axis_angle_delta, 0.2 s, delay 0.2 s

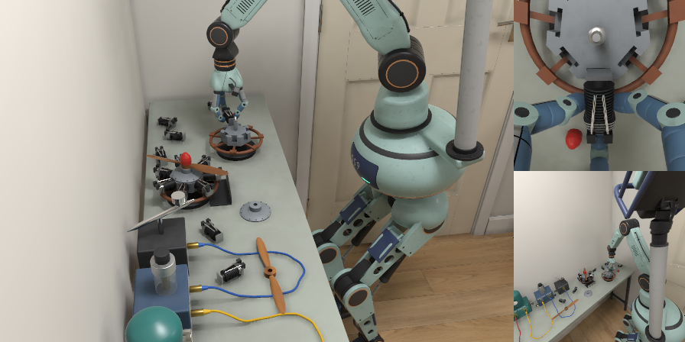R 375 -228 881, -1 1 -100, 87 -49 -1, 26, tips 0 -22 146, 19 11 146, -17 10 145. Base. Camera 762 1075 1618, -28 -77 -57, -94 35 0

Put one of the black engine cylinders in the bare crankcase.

position: -0.1 0.0 -0.9; rotation: -0.59 -0.74 0.32 0.1; gripper: 1.1; thumb: 0.0 0.8 -0.3; index: -1.0 -0.8 -0.5; middle: 0.7 -0.3 -0.3
base: 0.0 0.0 0.0
